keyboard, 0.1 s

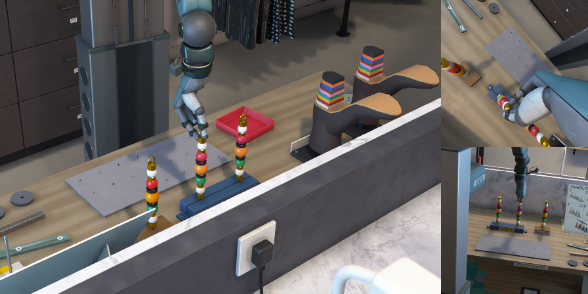R -11 851 1375, 40 80 -45, -54 60 59, 5, tips 17 32 124, 16 59 125, 7 45 63. Base. Camera 1048, 2 54 84, 100 -4 0

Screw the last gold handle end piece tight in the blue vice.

> d1 e3 x5 thumb 0 -3 1 index 0 1 0
